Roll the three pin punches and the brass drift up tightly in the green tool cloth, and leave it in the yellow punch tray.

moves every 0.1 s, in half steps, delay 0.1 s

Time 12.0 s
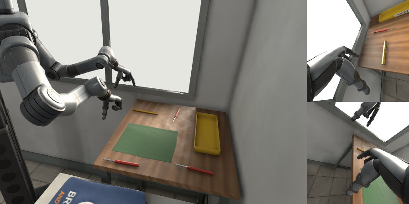C529 R453647482500600500559500581071t517487622i529605624m506544575r487540567e428579374 L464629536500600499412500453071t517513622i529395623m506456575r487460567e359614539

R501500496 L501500496 B504500496
B512500479
R502500498 L504502499 B523499461
B534498447
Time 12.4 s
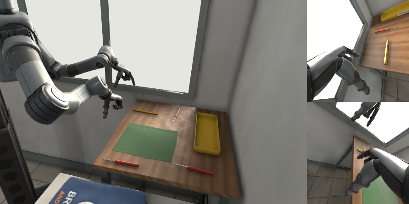C529 R455647482500600500559500580071t517487622i529605624m506544575r487540567e430579375 L466628536500600500412500453071t517513622i529395623m506456575r487460567e362614540

R508504499 L510504499 B540498439
B543498436
B543497435
B540498439
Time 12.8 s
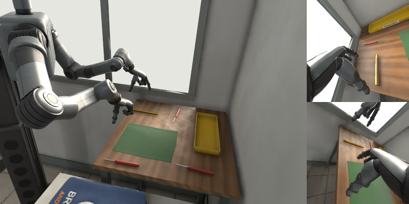C529 R472648469500600500573500569071t517487622i529605624m506544575r487540567e427578368 L492629520500600499405499470071t517513622i529395623m506456575r487460567e390614543

B532498450
B523499465
R496498501 B513499481
R495498503 L493496503500500498500
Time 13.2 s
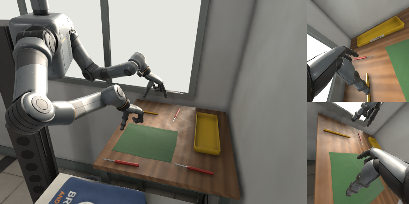C529 R484648455499600500583500556071t517487622i529605624m506544575r487540567e423578362 L512629502499600500401499486071t517513622i529395623m506456575r487460567e415614541

R495496505 L493496505 B500500500
B501500498
B503500495
B504500493
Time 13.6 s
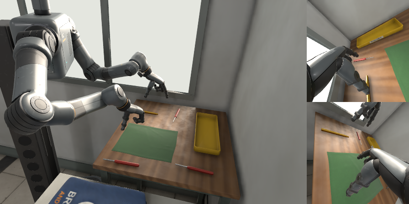C529 R484647455500600500583500555071t517487622i529605624m506544575r487540567e424579363 L513628502500600500401500486071t517513622i529395623m506456575r487460567e416614541

B505500491
B505500490
B506500490
B507500489
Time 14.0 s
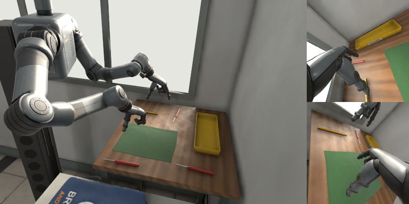C529 R486648452500600500584500554071t517487622i529605624m506544575r487540567e423579362 L516629498500600500401500489071t517513622i529395623m506456575r487460567e420614540

B508500488
B508500487
B509500487
B509500486
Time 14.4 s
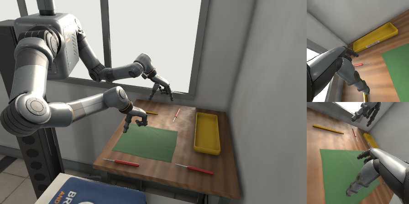C529 R488647449500600500586500550071t517487622i529605624m506544575r487540567e422579361 L520629494500600500400500492071t517513622i529395623m506456575r487460567e425614539

B510500485
B510499484
B510499484
B510499485
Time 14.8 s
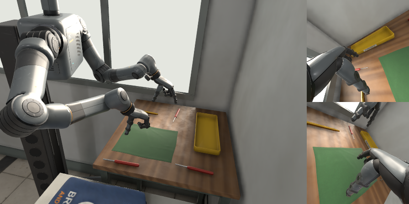C529 R491647445500600500589500546071t517487622i529605624m506544575r487540567e421579359 L524629488500600500400500497071t517513622i529395623m506456575r487460567e432614538

B511499485
B511499484
B511499484
B510500485
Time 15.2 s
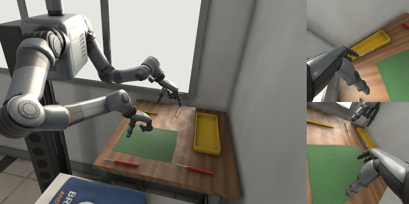C529 R494647439500600500591500542071t517487622i529605624m506544575r487540567e420579358 L529629481500600500400500502071t517513622i529395623m506456575r487460567e440614535

B510500485
B510499485
B510499484
B509500486
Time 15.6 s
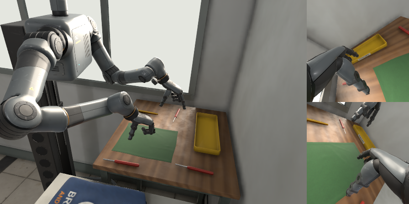C529 R496647435500600500593500537071t517487622i529605624m506544575r487540567e418579357 L534629474500600500400500507071t517513622i529395623m506456575r487460567e447614533

B508500488
B508500488
B508500488
B507500489
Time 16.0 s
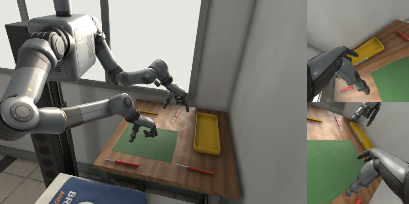C529 R498647430500600500594500534071t517487622i529605624m506544575r487540567e417579356 L537629469500600500401500511071t517513622i529395623m506456575r487460567e453614531

B505500491
B505500492
B504500493
B503500494
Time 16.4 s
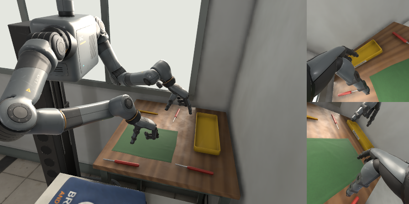C529 R500647427500600500595500531071t517487622i529605624m506544575r487540567e416579355 L540629465500600500401500513071t517513622i529395623m506456575r487460567e457614529

B502500495
B502500497
hold
hold
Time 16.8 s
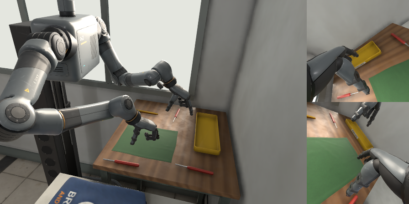C529 R500647426500600500595500530071t517487622i529605624m506544575r487540567e416579355 L541629462500600500401500515071t517513622i529395623m506456575r487460567e459614528

hold
hold
hold
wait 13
R499502524500496500500t500502501i499494502 L517498510t500498501i499506502e518492515
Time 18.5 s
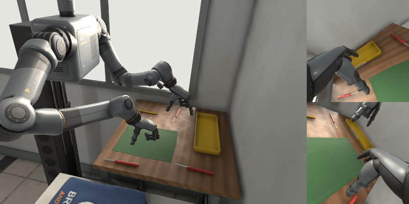C529 R500647426500600500595500530071t517487622i529605624m506544575r487540567e416579355 L541629463500600500401500515071t517513622i529395623m506456575r487460567e459614528

R499502552500490500500t500507502i499487502 L535494521t500493502i499513502e536482531
R501504579500484500500t500511502i499484499 L550492529t500489502i499516499e549472541
R500506599500480500500t500510501i499489497 L560490535500502500500t500490501i499511497e546470535
R499506607500478500500t500511498i500491490 L563490537t500489498i500509490e535474521
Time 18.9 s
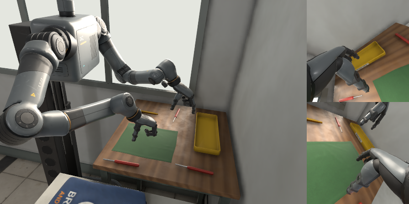C529 R500648436500600500593500536058t517493624i528592625m506544575r487540567e420585358 L547628466500600500401500515058t517507624i528408625m506456575r487460567e466610533

R499506607500478500500t500510493i499489485 L562490535t500490493i499511485e529478512
R497506607500478500500t500511488i499489488 L558490535t500489488i499511488
R497506607500478500500t500512486i499490493 L560488535500502500500t500488486i499510494
R498506609502478500500t500511490i500497499 L560490535t500489490i500503499
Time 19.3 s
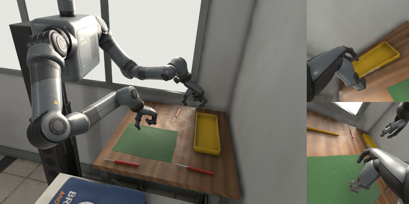C529 R499649459500600500586500551036t517508618i527577611m506544575r487540567e432597369 L561625474500600500401500516036t517492618i527423611m506456575r487460567e473605537

R498506609502476500500t500508496i500499500 L561490537t500490495i500504500
R497506609500476500500t500502501i499495499m500500499r500500499e559522569 L558490535t500498500i500505498m500500499r500500499
R497504607500478500500t500502499i500497500e558516573 L552492530500502498500t500499499i500502499m500501500
R497504607502478500500t500502498i500497499e554512576 L539494522t500498499i500503499m500500499
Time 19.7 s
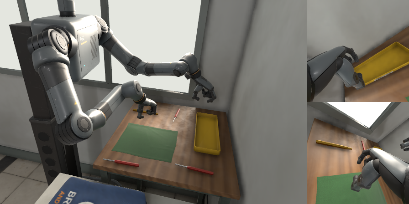C529 R499651483500600500575500566023t517519609i526573609m506544575r487540567e445604384 L574623481499600500401499517022t517480608i526429609m506456575r487460567e479599537

R497506605502478500500t501510496i500493497m500500498r500500498 L524494516t501492497i500507498m500500497r500500497
R499504593502482500500t500500499i500499500m500500501r500500501 L511496508t500500499i500500501m500499500r500500501
R499502579500484500500t500500501i500503501m500500501r500500501 Lt499500500i500497501m500500501r500500501
R498502556500488500500t499497501 Lt499502501m500500502
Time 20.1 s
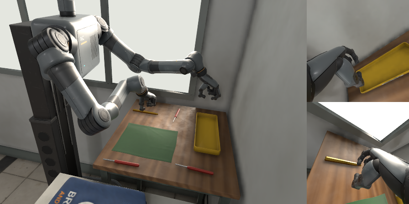C529 R498652506500600500564500577014t518524606i526566607m506544574r487540565e455606401 L580622485500600500402500518015t518476607i526434607m506456573r487460565e482596537

R499502538502492500500
R499500518
hold
L500500500
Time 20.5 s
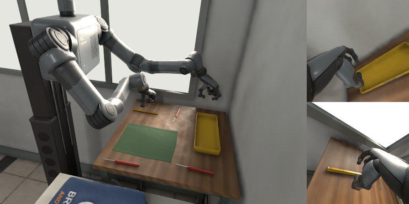C529 R498652515499600500559501581020t517521608i526571609m506544575r487540567e459606408 L580622485500600500402500517019t517478607i526429609m506456575r487460567e482596537

hold
R500504500
R497520504
R493540507500498498500
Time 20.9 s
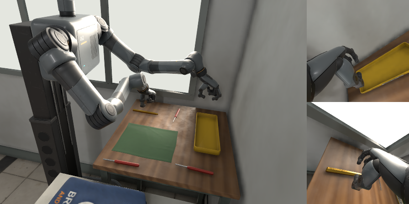C529 R498653515500600500559500581020t517521607i526571609m506544575r487540567e458606408 L580622485500600500402500517019t517478608i526429609m506456575r487460567e482596537

R493550507
R493550507
R495540505
R498530502
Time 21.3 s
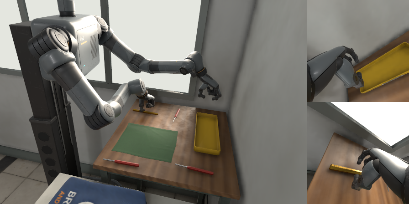C529 R496663517500600500558500581020t517521607i526571609m506544575r487540567e455609411 L580622485500600500402500517019t517478608i526429609m506456575r487460567e482596537

R498522500
R500516498
R500506500
hold
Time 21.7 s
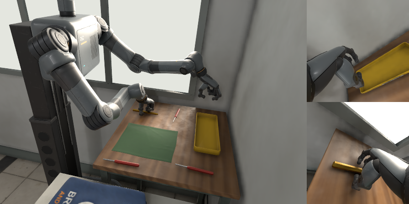C529 R496667517500600500558500581020t517521607i526571608m506544575r487540567e454609412 L580622485500600500402500517019t517478608i526429609m506456575r487460567e482596537

hold
Rt500505500i499496500
R500500498
Ri499496500
Ri499496500
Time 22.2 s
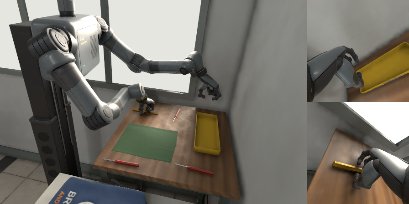C529 R497667517500600500558500581014t517526607i526567608m506544575r487540567e454609411 L580622485500600500402500517019t517478608i526429609m506456575r487460567e482596537

Rt500501500i499496500
Rt500502500i499496500
Rt500503500i499496500
Rt500503500i499496500
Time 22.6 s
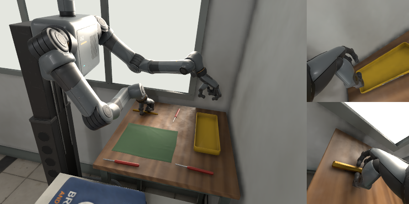C529 R497667517500600500558500581010t517527607i525563608m506544575r487540567e454609411 L580622485500600500402500517019t517478608i526429609m506456575r487460567e482596537

Rt500503500i499496500
Rt500503500i499496500
Rt500503500i499496500
Rt500500499i500499499
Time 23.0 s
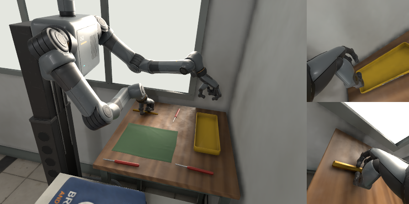C529 R497667517500600500558500581005t517530607i525559609m506544575r487540567e454609411 L580622485500600500402500517019t517478608i526429609m506456575r487460567e482596537

Rt501504498i500496497m500500497r500500498
R500496500t501508496i499492495r500500497
R500476500t501510497m500500497e513492494
R500454498500502500500t501510497i499491496m500500497r500500497
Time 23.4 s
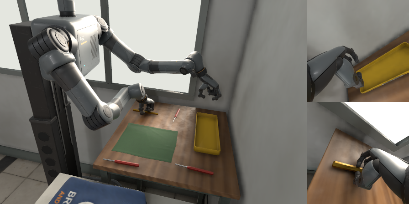C529 R497667516500600500558500581003t517531607i525557608m506544572r487540565e454609411 L580622485500600500402500517019t517478608i526429609m506456575r487460567e482596537

R503444480500512500500t502510497i499491496m500500497r500500497
R505442462500524498500t503510496i499490495m500500497r500500497
R507462451503532496500m500500497r500500497
R506486444503534496500m500500497r500500497
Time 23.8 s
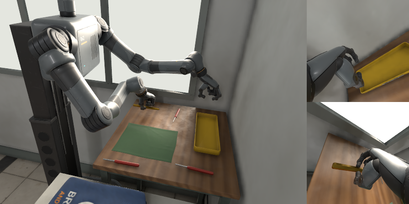C529 R498655511501600501568499574002t516532607i525557608m506544569r487540561e454609407 L580622485500600500402500517019t517478608i526429609m506456575r487460567e482596537

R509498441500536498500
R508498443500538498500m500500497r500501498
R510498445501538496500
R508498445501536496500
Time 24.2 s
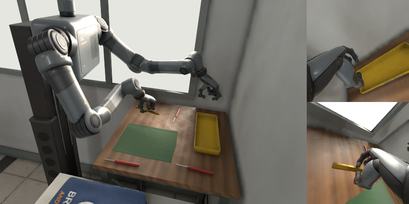C529 R500654498503600502585496552003t516532607i525557608m506544565r487541558e445612401 L580622485500600500402500518019t517478608i526429609m506456575r487460567e482596537

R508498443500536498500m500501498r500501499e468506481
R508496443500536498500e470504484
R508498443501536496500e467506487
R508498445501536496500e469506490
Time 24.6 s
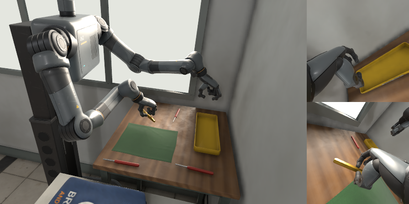C529 R502654486506600501596494527003t517532607i525557609m506545563r487542557e438614397 L580622485500600500402500517019t517478608i526429609m506456575r487460567e482596537

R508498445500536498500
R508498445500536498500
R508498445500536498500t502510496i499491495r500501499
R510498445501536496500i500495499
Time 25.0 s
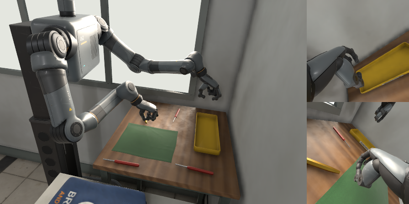C529 R504654473508600500600492499000t518538604i524550605m506545563r487542557e431615395 L580622485500600500402500517019t517478608i526429609m506456575r487460567e482596537

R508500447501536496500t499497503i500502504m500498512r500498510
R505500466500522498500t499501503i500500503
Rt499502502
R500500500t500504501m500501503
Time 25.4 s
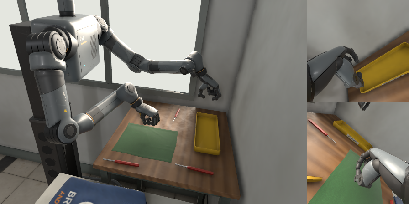C529 R506653464510600500597491479000t517538607i524551609m506543574r487540565e426616395 L580622485500600500402500517019t517478608i526429609m506456575r487460567e482596537

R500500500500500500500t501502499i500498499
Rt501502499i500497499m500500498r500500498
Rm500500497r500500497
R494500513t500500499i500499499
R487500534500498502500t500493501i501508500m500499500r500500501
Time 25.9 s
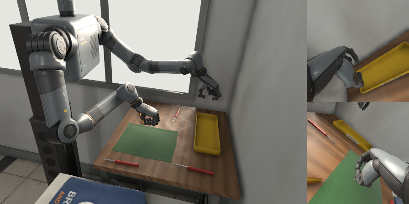C529 R506653464510600500597491479000t517539608i524550609m506544573r487540565e426616395 L580622485500600500402500517019t517478608i526429609m506456575r487460567e482596537

R479500562499496504500t501487500i502518501m500500502
R470500585499494506500t501485500i502519500m500500503r500500503
R463500600501494508500t500488500e518512569
R463500604501494508500r500500501e520508574
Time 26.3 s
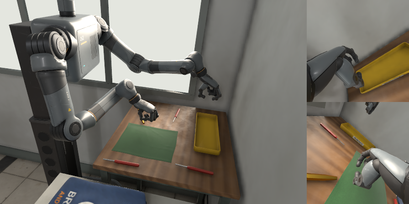C529 R501653476507600500598493482010t518528608i526565609m506543574r487540566e427619404 L580622485500600500402500517019t517478608i526429609m506456575r487460567e482596537

R466500596499494506500i500502500e514506571
R468500584501494506500e511504564
R474500565
R483500546501498504500
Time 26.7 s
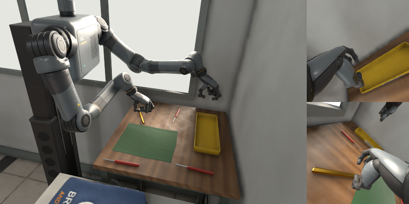C529 R493653497502600500599498486019t517522608i526571609m506543575r487540567e431620419 L580622485500600500402500517019t517478608i526429609m506456575r487460567e482596537

R490500527500498502500
hold
hold
hold
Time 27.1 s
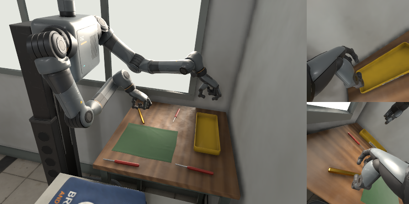C529 R491654504500600500599500487019t517522608i526571609m506543575r487540567e431620425 L580622485500600500402500517019t517478608i526429609m506456575r487460567e482596537

hold
R500520500
R502540502
R502548502
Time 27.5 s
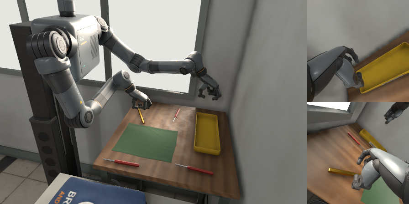C529 R491655504500600500599500487019t517522608i526571609m506543575r487540567e431620424 L580622485500600500402500517019t517478608i526429609m506456575r487460567e482596537

R502544500
R500536500
R500528500
R500520500
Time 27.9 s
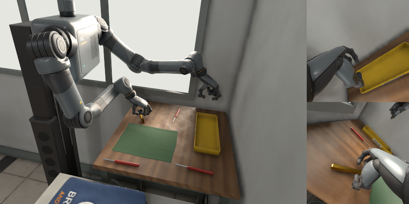C529 R491665504500600500599500487019t517522608i526571609m506543575r487540567e430620424 L580622485500600500402500517019t517478608i526429609m506456575r487460567e482596537

R500514500
R498506500500500502500
hold
R500506500t500499500
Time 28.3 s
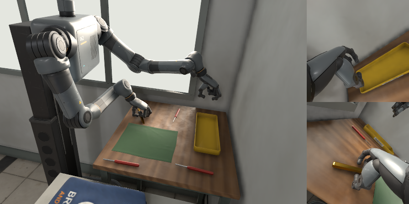C529 R491667505500600500599500487019t517522607i526571609m506543575r487540567e430620425 L580622485500600500402500517019t517478608i526429609m506456575r487460567e482596537

hold
Rt500503500i500498501
R500502500t500505501i500496501
R498498500
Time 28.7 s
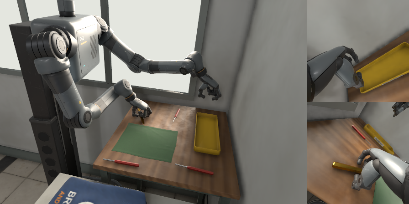C529 R491667505500600500599500487019t517522607i526571608m506543575r487540567e430620425 L580622485500600500402500517019t517478608i526429609m506456575r487460567e482596537

Rt500503500i499496500
Rt500502500i499495500
Ri500495500
Rt500502500i500495500
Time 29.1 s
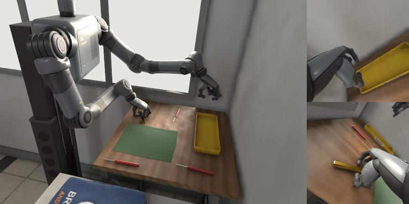C529 R491667505499600500599501487011t517527608i526565609m506543575r487540567e430620425 L580622485500600500402500517019t517478608i526429609m506456575r487460567e482596537

Rt500503500i500495500
Rt500503500i500495500
Rt500503500i500500501
Rt500499500i500499500
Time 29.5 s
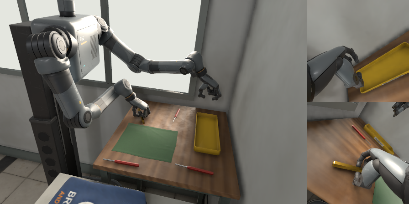C529 R491667504499600500599501487006t517530608i525559609m506543575r487540567e430620425 L580622485500600500402500517019t517478608i526429609m506456575r487460567e482596537

Rt501502498i500496498m500500499r500500499
Rt501506497i499492496m500500497r500500497
Rt501510495i499490494
R500496500t501509496m500500497r500500497
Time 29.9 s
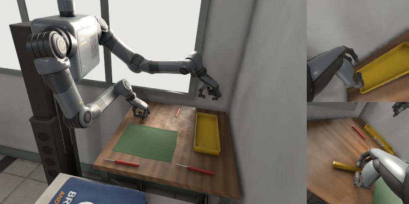C529 R491667504499600500599501487004t518530607i525558609m506544574r487540566e430620425 L580622485500600500402500517019t517478608i526429609m506456575r487460567e482596537

R500476498t501511496i499490495m500500497r500500497e507498495
R503454492t502510497m500500497r500500497e507498491
R510444469501506496500m500500497r500500497e501500480
R519446440501514496500m500500497r500500497e493502467
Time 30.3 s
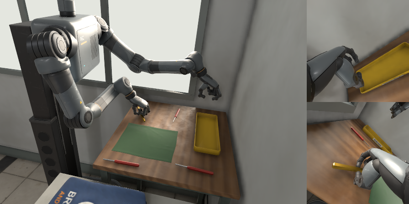C529 R491662504499600500599501487002t516531607i525557609m506544570r487540562e431620424 L580622485500600500402500517019t517478608i526429609m506456575r487460567e482596537

R524462417501520496500e488502456
R528482403499524494500t503510496m500500497r500501497e485500449
R531494397499526492500e481498449
R531494399499524494500m500500497e481496451
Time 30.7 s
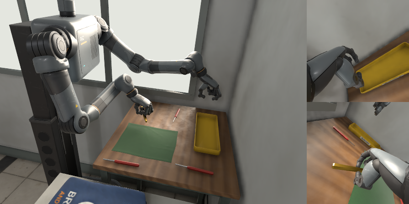C529 R497654487503600500596497473003t516531607i525557609m506544567r487540559e428620414 L580622485500600500402500517019t517478608i526429609m506456575r487460567e482596537

R530494401499524494500m500501498r500501499e483494453
R530494403499524494500e484494455
R530494401499524494500e484492459
R530500405499524494500e485492464
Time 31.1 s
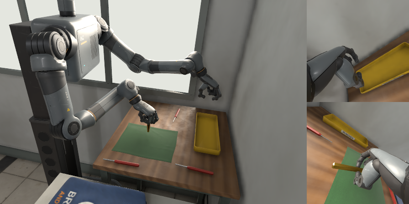C529 R504653465508600499590493456003t516531607i525557609m506544564r487542557e424619404 L580622485500600500402500517019t517478608i526429609m506456575r487460567e482596537

R522520428499518494500
R512540455499512496500
R505546479
R501540494
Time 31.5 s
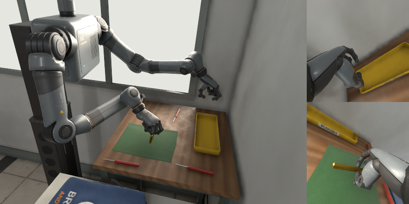C529 R509658449511599498582489444003t516531607i525557609m506545564r487542557e421618398 L580622485500600500402500517019t517478608i526429609m506456575r487460567e482596537

R500532502
R500522502
R498512500
hold
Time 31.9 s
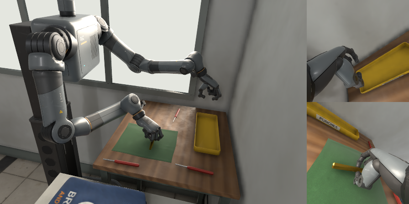C529 R509665448512599497582489444003t516531607i525557609m506545564r487542557e420618398 L580622485500600500402500517019t517478608i526429609m506456575r487460567e482596537

hold
hold
Rt502505498i500495497
R500496500t500501500i500499500
R500494500t500499500i500501500
